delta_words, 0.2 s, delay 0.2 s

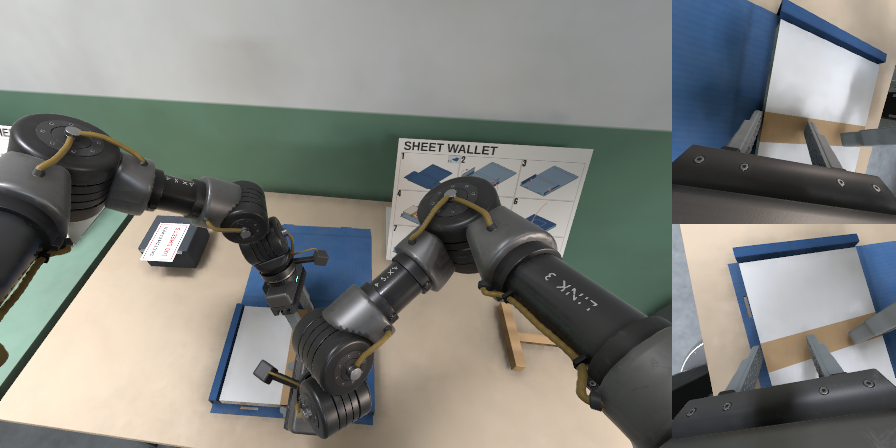R -83 655 181, -39 87 30, 13 -27 96, 61. L -66 656 320, 31 91 -29, -10 -27 -96, 59. Base. Head 0 48. Camera 1511, 0 74 67, 100 0 0

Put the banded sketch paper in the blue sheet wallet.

R up 3 near 9 tipaway 0 open 10 L right 1 up 3 away 8 tipnear 1 open 10 B500500500
